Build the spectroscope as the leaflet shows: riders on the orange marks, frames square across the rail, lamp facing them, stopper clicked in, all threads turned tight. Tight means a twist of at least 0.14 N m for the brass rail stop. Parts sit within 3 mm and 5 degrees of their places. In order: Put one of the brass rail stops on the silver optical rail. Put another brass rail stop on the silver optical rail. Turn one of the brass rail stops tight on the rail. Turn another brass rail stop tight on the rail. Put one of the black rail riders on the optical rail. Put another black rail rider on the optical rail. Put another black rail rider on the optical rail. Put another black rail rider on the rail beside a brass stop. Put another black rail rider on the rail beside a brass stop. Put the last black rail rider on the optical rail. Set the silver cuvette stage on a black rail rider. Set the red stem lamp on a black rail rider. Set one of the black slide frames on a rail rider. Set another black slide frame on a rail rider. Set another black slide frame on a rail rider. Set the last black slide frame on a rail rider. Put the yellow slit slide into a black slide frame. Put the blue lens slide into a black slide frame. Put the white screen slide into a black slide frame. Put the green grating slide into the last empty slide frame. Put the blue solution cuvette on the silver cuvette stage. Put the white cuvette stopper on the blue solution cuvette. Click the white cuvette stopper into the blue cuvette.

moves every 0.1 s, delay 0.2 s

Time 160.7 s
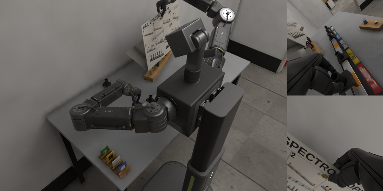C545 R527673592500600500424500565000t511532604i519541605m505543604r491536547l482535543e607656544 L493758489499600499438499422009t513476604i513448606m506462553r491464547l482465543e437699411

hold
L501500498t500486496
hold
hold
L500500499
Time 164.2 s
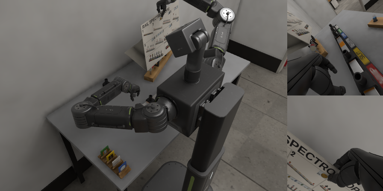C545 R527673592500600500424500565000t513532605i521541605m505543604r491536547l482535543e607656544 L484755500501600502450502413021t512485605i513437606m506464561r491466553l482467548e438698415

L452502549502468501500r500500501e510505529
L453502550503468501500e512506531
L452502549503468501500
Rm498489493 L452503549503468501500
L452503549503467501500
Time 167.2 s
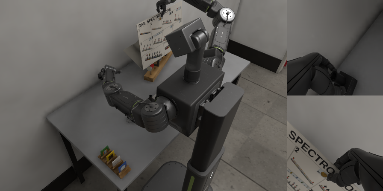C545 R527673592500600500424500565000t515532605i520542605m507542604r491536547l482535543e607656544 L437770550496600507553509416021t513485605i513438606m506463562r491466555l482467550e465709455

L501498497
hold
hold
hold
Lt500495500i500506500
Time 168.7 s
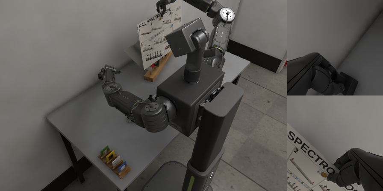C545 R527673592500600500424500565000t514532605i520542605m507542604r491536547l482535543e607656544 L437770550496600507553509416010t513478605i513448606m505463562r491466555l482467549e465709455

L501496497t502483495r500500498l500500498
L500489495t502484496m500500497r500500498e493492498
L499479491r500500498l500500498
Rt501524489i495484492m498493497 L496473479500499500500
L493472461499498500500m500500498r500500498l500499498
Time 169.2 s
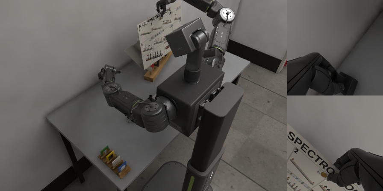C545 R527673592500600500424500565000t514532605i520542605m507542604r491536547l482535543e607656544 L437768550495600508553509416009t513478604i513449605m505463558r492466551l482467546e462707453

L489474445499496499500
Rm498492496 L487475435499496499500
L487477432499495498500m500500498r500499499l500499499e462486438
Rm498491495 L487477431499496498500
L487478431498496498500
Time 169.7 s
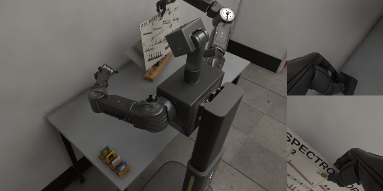C545 R527673592500600500424500565000t513532605i520541605m507543605r491536547l482535543e607656544 L433758532495600507556509418009t513478605i513449605m505463555r492466549l482466544e444701431

Rt504524489m497490494 L487478431498496498500m500499498r500499499
L486478431498495498500
L486478431498495498500e490484438
Rt506524489i496486493m503493496 L486478431498495498500e495484439
L486478431498496499500e500484438
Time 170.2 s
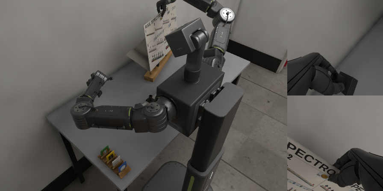C545 R527673592500600500424500565000t511532605i520541605m501543605r491536547l482535543e607656544 L428748503496600506562507422010t513478605i513449605m505462553r492465548l482465543e436696404

Rt504524489i495484492m502494497 L486477431498496499500e505485437
Rm499492495 L486477431498496499500e509484438
L486478431498495498500
Ri495486492m500491495 L486478431498495498500
L486478431498495499500
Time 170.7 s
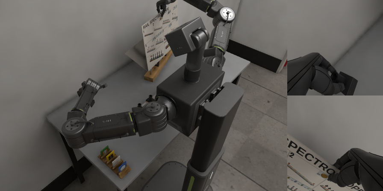C545 R527673592500600500424500565000t512532604i520541605m504544605r491536547l482535543e607656544 L422739475497600504567505426010t513478605i513449605m505462552r492465548l482465543e438689377

L486478431498495499500
L486478431498495499500
Ri495486493m499489494 L486477432498496499500
L487478434499496499500
L488480438499496499500
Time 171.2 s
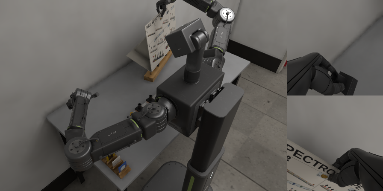C545 R527673591500600500424500565000t512532604i520541605m506544605r491536547l482535543e607656544 L416730446498600501572502431010t513478605i513449605m505462552r492465548l482465543e450685352

Rt505523489m497488493 L490484451
L494490470
L498495487499499500500
Rt507524489m501491495
Rm502494497
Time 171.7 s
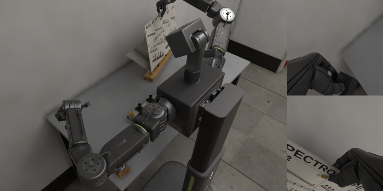C545 R527673591500600500424500565000t511532604i520541605m502543605r491536547l482535543e607656544 L412724426499600501575501434010t513478605i513449605m505462552r492465548l482465543e461684341

hold
L501499499
Rt504524489i495485492m501493496
L500500500
Rm500491494
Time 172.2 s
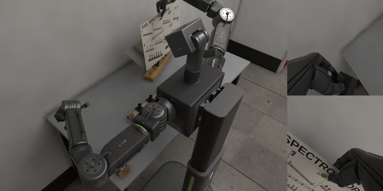C545 R527673591500600500424500565000t513532604i520541605m504544605r491536547l482535543e607656544 L412723425499600500575501434010t513478605i513449605m505462552r492465548l482465543e461684341

hold
hold
hold
R491498486500501500500
R481499473500502500500 Lt501483495i503515495r500499499
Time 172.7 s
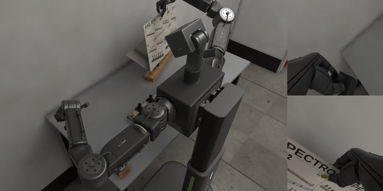C545 R527673591500600500424500565000t512532604i520541605m504544604r491536547l482535543e607656544 L411724426499600500575500434010t513478605i513449605m505462552r492465548l482465543e461684341

R471499460500502500500
R467499455500503500500e487484497
R466499452500503500500e484481496
R466499452500503500500e480478495
R466499452500503500500e477478495
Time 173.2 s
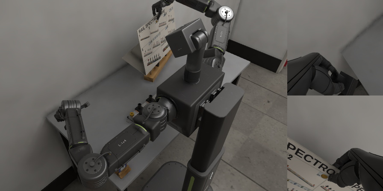C545 R517673579500600501426500567000t512532604i520541605m504544604r491536547l482535543e603651543 L412724426499600500575500434010t513477604i514449606m505462552r492464547l482465543e460684341

R466499453501503500500e473477494
R466499453501503500500e470477492
R466500453500504500500e468477491
R466499453500504500500e465477489
R466499453500503500500e463477487
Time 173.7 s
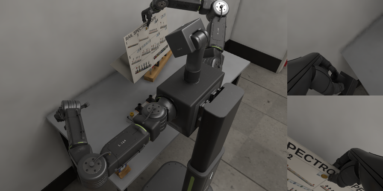C545 R500673557501600502430500571000t512532604i520541605m504544604r491536547l482535543e592641540 L411724426499600500575500434009t512477604i514449606m505462552r492464547l482465543e460684341

R466499453500503500500e461478485
R466500453500503500500e461475478 Lt503483495
R467500454500503500500e460473472
R468500455500503500500e461477471
R470502458500503500500e462483474
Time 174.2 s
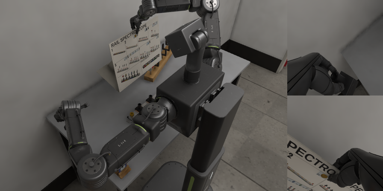C545 R487674539502600502433500574000t512532604i520541605m504544604r491536547l482535543e576631532 L411724426499600500575500434009t513477604i514448606m505462552r492464547l482465543e461684341

R472506461500503501500 L502499500
R475514465
R477524468500502501500
R478531468500502500500t506524489i495485492
R477535468501503500500e461503481
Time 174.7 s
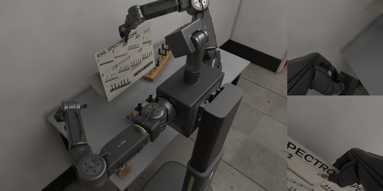C545 R474677522502600502436500577000t512532604i520541605m504544604r491536547l482535543e560626523 L411724425499600500575501434009t513477605i514448606m505462552r492464547l482465543e460684341

R476537466e458506480
R476538466501502500500e457512482
R476538466500502500500i496484491e457516482
R477538466500503500500
R479534469
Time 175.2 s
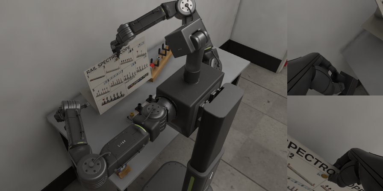C545 R463693508503600503439499579000t512532604i519541605m504544604r491536547l482535543e543630515 L411724425499600500575501434009t513477605i514448606m505462552r492464547l482465543e461684341

R483529474500502501500e467519485
R489522484e477518495
R494517494e484518504
R495514504498500499500e488520511 Lt503484495
R492512510497500497500e489521511
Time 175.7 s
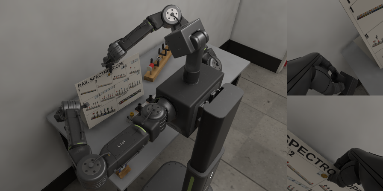C545 R454706497504600503442499581000t512532604i519541605m504544604r491536547l482535543e530637510 L411724425499600500575501434009t513477605i514448606m505462552r492464547l482465543e460684341

R486511516495500495500e487524510
R480511519494500494500e485530511
R477511522493499493500e483537512
R476511524493499493500e481544511
R477512524493500493500e481545506
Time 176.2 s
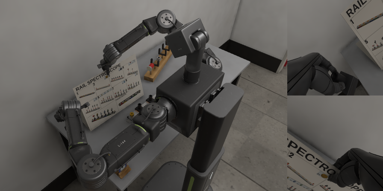C545 R448712502510599497442508581000t512532604i519541605m504544604r491536547l482535543e525648515 L411724425499600500575501434009t515477604i514448606m505462552r492464547l482465543e461684341

R479513523494500494500e480542500
R484512518495500495500
R488510513496500496500
R493507508
R497505504499500499500
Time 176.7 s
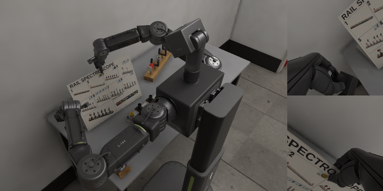C545 R439717511520597488443522580000t512532604i519541605m504544604r491536547l482535543e518663516 L411724426499600500575501434009t515477604i514448606m505462552r492464547l482465543e461684341

R500502502
Rt505523489
R502500500500500500500
hold
hold
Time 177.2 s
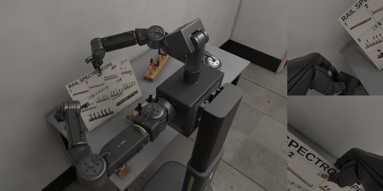C545 R437719512522596486444524579000t512532604i519541605m504544604r491536547l482535543e517665515 L411724425499600500575501434009t515477604i514448606m505462552r492464547l482465543e461684341

hold
R502500500t502512496i498491496m500495497
R502500500500499500500t500500501i500499500m500499500
Rt500499500i500501500m500501500
R502499500500500500500t500499500i499502500m500502500
Rt500499499i499502499m500502499
R502498500500500501500t500498499i500502499m500502499
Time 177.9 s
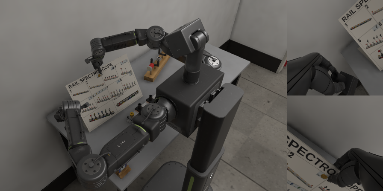C545 R437719512522596486444525579002t511530605i519543605m504546605r491536547l482535543e516665515 L411724425499600500575501434009t515477604i514448606m505462552r492464547l482465543e461684341

Rt501492500i501512501m500509500r500500501l500499503
R503497500t501487500i501519500m501516500r501497503 Lt500484495
R502488500t501485500i500523499m501520500r500498505l500498505e499492494
R502477500i500512499m501511500r500499503e499484490
R502467500i500504500r500500502l500500502e500477486
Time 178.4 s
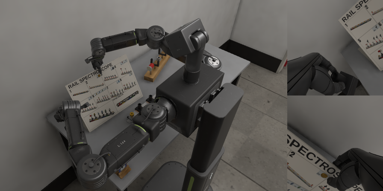C545 R437718512522597486443524579025t512521604i520558605m504559605r492534549l481534545e517665515 L411724425499600500575501434009t515477604i514448606m505462552r492464547l482465543e461684341

R506462501r500500502l501500501e503474488
R517466508501500501500l501500501
R531473517501499502500r500500502e528468520
R547484527501498503500r500500502l500500501e544463532
R558493533501497503500l500500501e555464537
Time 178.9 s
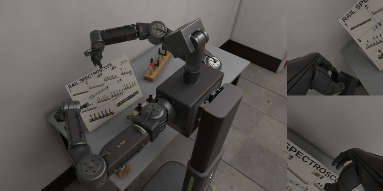C545 R439706513521597486443523579041t512513604i520566605m505566605r492534553l482533549e522653515 L411724425499600500575501434009t514477604i514448606m505462552r492464547l482465543e461684341

R564499535501496504500e561471539
R566500535501496504500
R566501535501496504500
R565501535502496503500
R563501534502496503500
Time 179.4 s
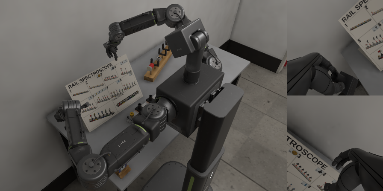C545 R463703528515598490438518577041t512513604i520566605m505566605r492534555l482533550e548641531 L412724426499600500575501434009t514477604i514448606m505462552r492464547l482465543e461684341

R560502533502497503500
R557507531501497503500
R555513530501497502500
R556520531502496502500e561530520
R558524532502496503500e565544520
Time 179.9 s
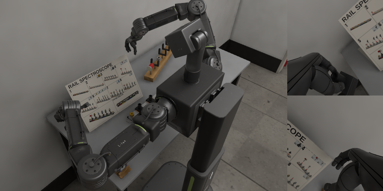C545 R488705542510599493434512574041t512513604i520566605m505566605r492534555l482533550e576644543 L412724425499600500575501434009t514477604i514448606m505462552r492464547l482465543e461684341

R559527533502496503500e569551515
R560527533502497504500e569559508
R560528533502497503500
R560527532502497503500
R560527533503497503500
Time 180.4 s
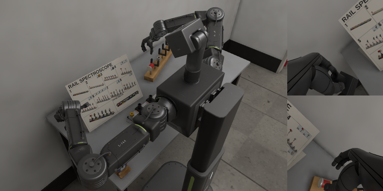C545 R512715556505600496429507570041t512513604i520566605m505566605r492534555l482533550e605665548 L412724426499600500575501434009t514477604i514448606m505462552r492464547l482465543e461684341

R558526531503497503500
R552524528502497503500
R544520523502498502500
R528512515
R514506507
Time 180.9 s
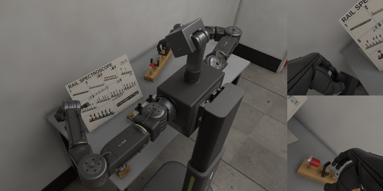C545 R535726570500600499425501567041t512513604i520566605m505566605r492534555l482533550e628686538 L412724426499600500575501434009t514477604i514448606m505462552r492464547l482465543e460684341

hold
hold
hold
hold
B498497500
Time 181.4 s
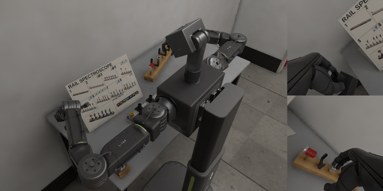C545 R540729573500600500425500566041t512513604i520566605m505566605r492534555l482533550e631689536 L411724426499600500575500434009t514477604i514448606m505462552r492464547l482465543e460684341

B493488499
B485475497
B478463496
B473454495
B470449495
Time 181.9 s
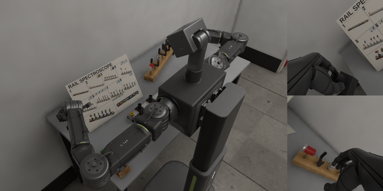C545 R547728574501600501425500567041t512513604i520566605m505566605r492534555l482533550e642689539 L418725428500600500575500434009t514477604i514448606m505462552r492464547l482465543e470684345

B469448495
B471451495
B475458496
B481468497
B489480498
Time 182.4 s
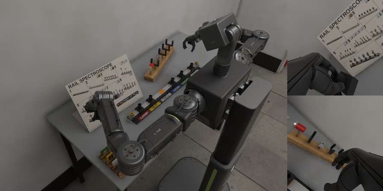C545 R580729585500600500427500568041t512513604i520566605m505566605r492534555l482533550e671689547 L448723441499600500574501432009t514477604i514448606m505462552r492464547l482465543e496684356

hold
L496502498500500499500
hold
R500499499
hold
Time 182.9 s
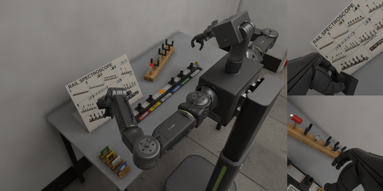C545 R588729587500600500427500568041t512513604i520566605m505566605r492534555l482533550e677688549 L455724444500600500573500432009t514477604i514448606m505462552r492464547l482465543e502684358

hold
hold
hold
hold
hold
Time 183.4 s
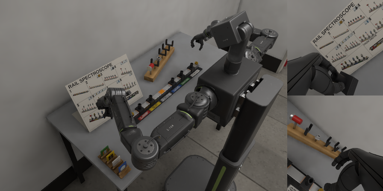C545 R588728587500600500427500568041t512513604i520566605m505566605r492534555l482533550e677689548 L455724444500600500573500432009t514477604i514448606m505462552r492464547l482465543e501684358

hold
hold
L513503512500503500500
L524507526500505500500
L536511541500508500500
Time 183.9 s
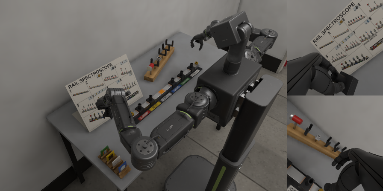C545 R588728587500600500427500568041t512513604i520566605m505566605r492534555l482533550e677689548 L455724444500600500573500432009t514477604i514448606m505462552r492464547l482465543e501684358

L543513549500509500500
L547514553500510500500
L549515553500511500500
L549515553501511500500
L548515553501511499500t502484495e472508553
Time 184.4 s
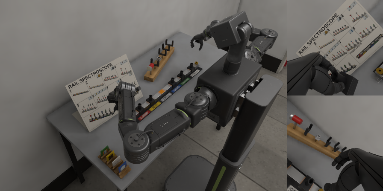C545 R588729587500600500427500568041t512513604i520566605m505566605r492534555l482533550e677689548 L473730465499600499564500423009t514477604i514448606m505462552r492464547l482465543e491686371

L548514553501510499500e474508558
L548514553500511500500e477509563
L548514553500511500500e482512567
L548515553501511500500e488515569
L548515553501510499500e493514570
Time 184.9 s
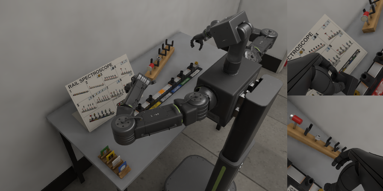C545 R588729587500600500427500568041t512513604i520566605m505566605r492534555l482533550e677689548 L493736488499600499550500414009t515477604i514448606m505462552r492464547l482465543e480690396

L548515552501510500500e498513569
L546514550501510500500
L543514547501510500500
L540519544501509500500
L538523542501508500500
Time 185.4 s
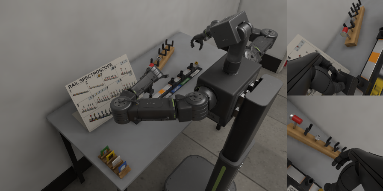C545 R588729587500600500427500568041t512513604i520566605m505566605r492534555l482533550e677689548 L511742508500600499538500408009t515477604i514448606m505462552r492464547l482465543e479696425

L536529539501508500500
L532531535501507500500e519519540
L522532525501505500500e516517528
L513529514
L504520505
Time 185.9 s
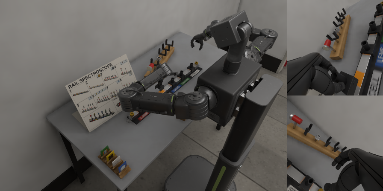C545 R588729587500600500427500568041t512513604i520566605m505566605r492534555l482533550e677689548 L527753526500600499527500404009t515477604i514448606m505462552r492464547l482465543e487704444

L500510500501501500500
hold
hold
hold
hold
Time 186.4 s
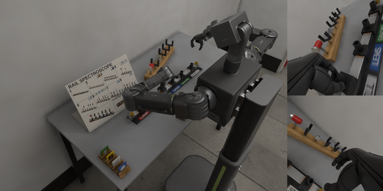C545 R588728587500600500427500568041t512513604i520566605m505566605r492534555l482533550e677689548 L529760528500600500525500403009t515477604i514448606m505462552r492464547l482465543e488707446

hold
L499499498
hold
hold
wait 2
L501500498502499501500
